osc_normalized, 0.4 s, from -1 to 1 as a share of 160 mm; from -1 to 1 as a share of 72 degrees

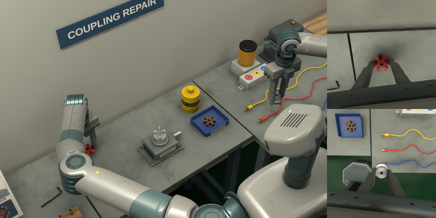R 491 -319 213, 0 0 -100, 0 -100 0, 35. L 746 386 30, 0 0 -100, 24 -97 0, 53. Base. Camera -372 579 1394, 62 -30 -72, -46 -89 -3

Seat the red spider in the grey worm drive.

[0.000, 0.000, 0.000, 0.000, 0.000, 0.000, 0.99, -0.167, -0.379, 0.353, 0.003, 0.005, 0.073, 0.33, 0.000, 0.000, 0.000]
